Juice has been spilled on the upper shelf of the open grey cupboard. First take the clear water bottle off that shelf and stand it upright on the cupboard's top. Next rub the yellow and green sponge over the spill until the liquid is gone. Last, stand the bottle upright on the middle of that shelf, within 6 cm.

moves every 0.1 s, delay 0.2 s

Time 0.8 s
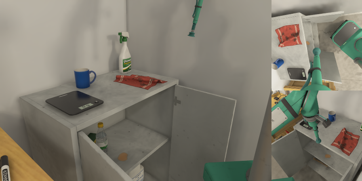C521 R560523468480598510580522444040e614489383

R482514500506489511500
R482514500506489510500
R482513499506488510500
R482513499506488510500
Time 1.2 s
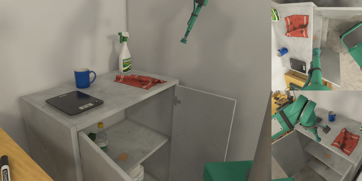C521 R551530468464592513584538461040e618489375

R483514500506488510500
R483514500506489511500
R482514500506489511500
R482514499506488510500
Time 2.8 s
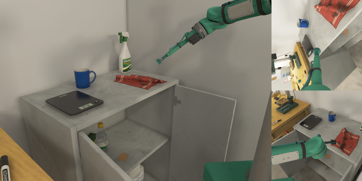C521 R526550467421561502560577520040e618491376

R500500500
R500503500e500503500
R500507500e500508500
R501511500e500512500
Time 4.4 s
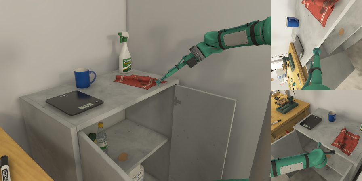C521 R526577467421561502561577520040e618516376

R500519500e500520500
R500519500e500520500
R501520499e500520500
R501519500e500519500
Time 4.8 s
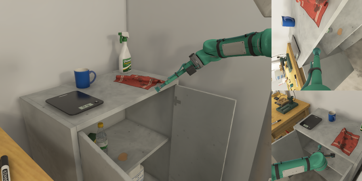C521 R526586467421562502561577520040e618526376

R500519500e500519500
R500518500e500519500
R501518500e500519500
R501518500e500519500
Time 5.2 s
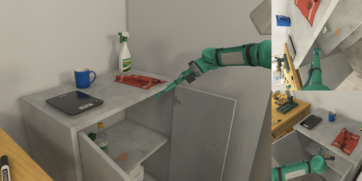C521 R526595467421561501561577520040e618534376

R500518500e500519500
R500517500e500519500
R501517500e500519500
R501519500e500519500
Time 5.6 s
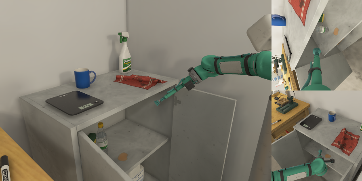C521 R526603467421561502561577520040e618543376

R500518500e500519500
R500518500e500519500
R500517500e500519500
R501518500e500519500
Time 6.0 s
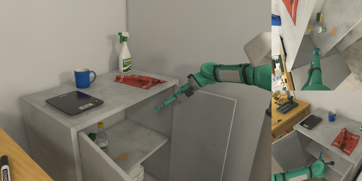C521 R526612467421561502561577520040e618551376

R501519500e500519500
R500518500e500519500
R500518500e500519500
R501519500e500519500
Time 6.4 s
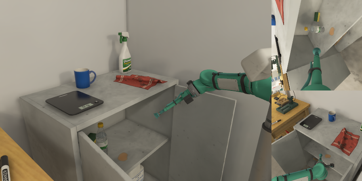C521 R526620467421561502560577520040e618560376

R501518500e500519500
R500518500e500519500
R500517500e500519500
R500514500e500518500
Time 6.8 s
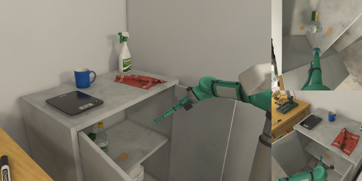C521 R526629467421561502560577520040e618568376

R500510500e500517499
R501507500e500511499
R501503500
hold
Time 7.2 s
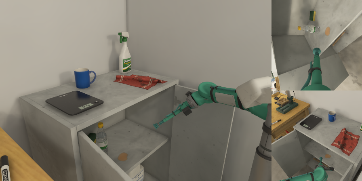C521 R526634467421562502561577520040e618575376

hold
hold
R499501500
R493508502503500503500
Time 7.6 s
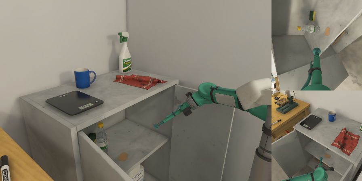C521 R526634467421561502561577520040e618575376

R486515505505501507500
R480522508507502509500
R475527510509502511500
R473530511510502512500
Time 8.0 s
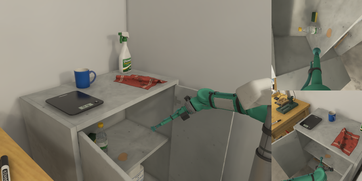C521 R520640469416554506554580524040e618576377

R474530511510502512500
R473529511510502513500
R473530511510503513500
R473530511510503512500
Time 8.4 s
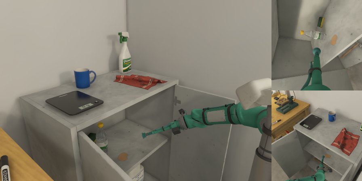C521 R508654474408537515540585535040e614581386

R473529510511503513500
R471528512510503513500
R466528513509502512500
R461525513508502510500
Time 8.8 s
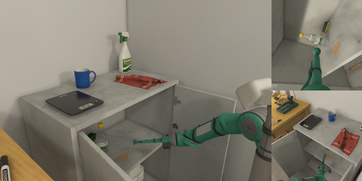C521 R495668479404517522526585547040e604591400

R460519512506502507500
R464512511504501505500
R471506508
R481502505
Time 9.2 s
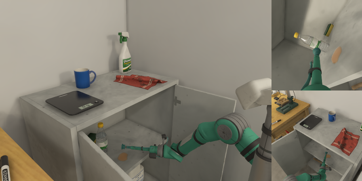C521 R478677485403505525518583554040e591603413

R492499502
hold
R500498499
hold
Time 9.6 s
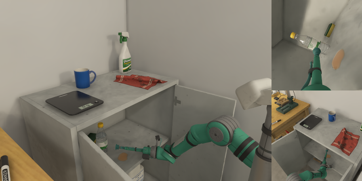C521 R473678486403504525517582554040e588606414

hold
hold
R501497500
hold
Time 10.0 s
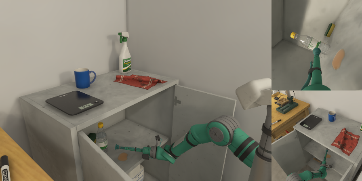C521 R473678486403504525517582554040e588606414

R501498500
hold
hold
R488499503500500500460
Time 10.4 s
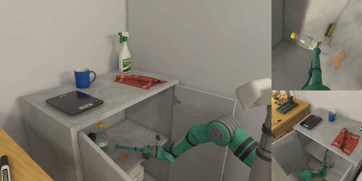C521 R473678486403504525517582554040e588605414

R477499506
R477500506
R482499505
R485499504
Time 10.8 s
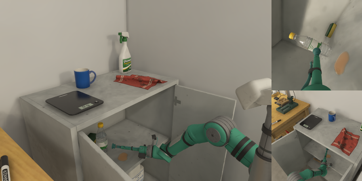C521 R465678488403504525517582554000e584608416

R487498503
R489499503
R491499503
R495499502
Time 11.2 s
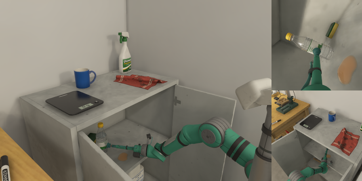C521 R459678490403504525517582554000e580610418

hold
hold
hold
hold
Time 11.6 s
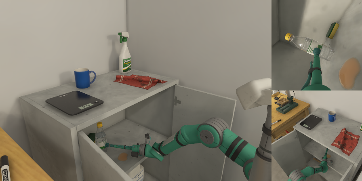C521 R458678490403504525517582554000e579610418

R499500500
hold
hold
R500492499500500500500
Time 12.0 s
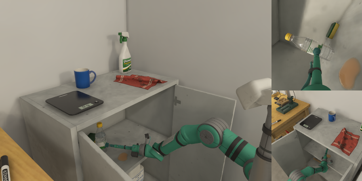C521 R458678490403503525517582554000e579610418

R502484497500499500500
R509476491501496501500
R517477483500493501500
R525483474500489501500
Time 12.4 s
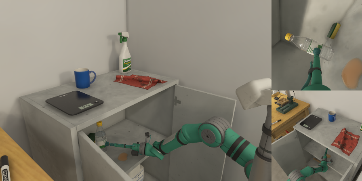C521 R459673488403504523516582555000e582607416

R532488468500486501500
R535492465500485500500
R535492463500485500500
R536491463500484501500
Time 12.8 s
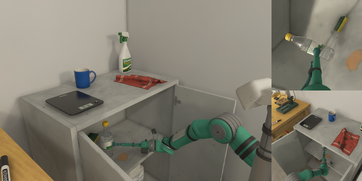C521 R473667475400504504506582557000e591601413

R536491463500484501500
R535492463500484500500
R535492463500484500500
R535489464500484501500
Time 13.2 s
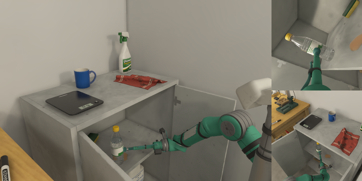C521 R489664458402504481493582557000e599597410

R534485464500485501500
R530476468500487501500
R525465474499489501500
R517456483499492500500
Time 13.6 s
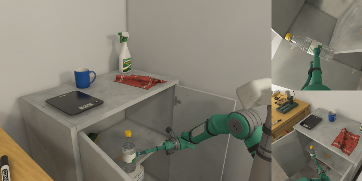C521 R504658443408504461480582554000e604593406

R508450491500495500500
R503447497
R500447500
R500447500
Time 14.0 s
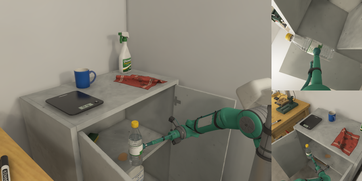C521 R509637438412504454477582552000e609586397

R500447499
R500447499
R499447499
R499447500
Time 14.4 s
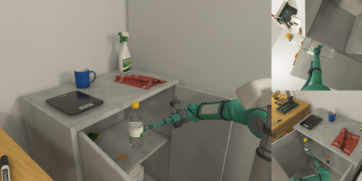C521 R509614438412504453477582552000e612582389

R500448500
R500448500
R499447500
R499447500
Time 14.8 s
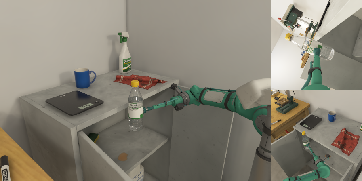C521 R509591438412504453477582552000e614579386

R498450503499501501500
R492458515499504501500
R485468529500507501500
R480484538500509502500
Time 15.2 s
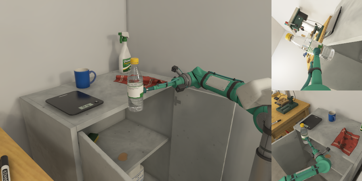C521 R507569442411505456478582552000e613577388

R477496543499511502500
R476501545499511501500
R477502545500511501500
R478502543500511501500
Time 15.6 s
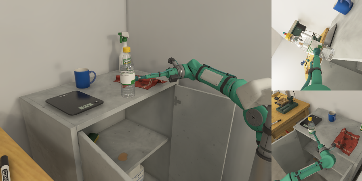C521 R498566460405504469485582555000e608579398

R480503539500510501500
R484508531500508501500
R488513521500506501500
R494514511
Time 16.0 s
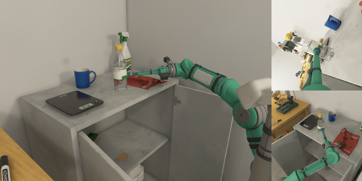C521 R489568477402504482493582557000e604582405

R498511503500502500500
R499506500
R499502499500500500530
R499500499
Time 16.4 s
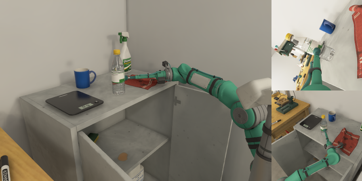C521 R488573481401503486495582557000e604582405

hold
hold
hold
hold
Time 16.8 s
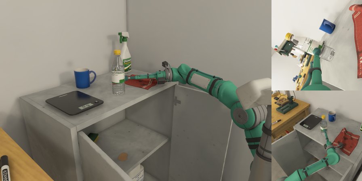C521 R487573480401503485494582557040e604582405

hold
hold
R513499501
R524499500
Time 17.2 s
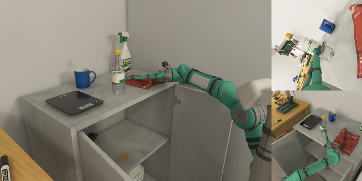C521 R487573480401503485494582557040e604582405

R524498485503498500500
R518500467505495499500
R510501455506494499500
R503502449507493499500
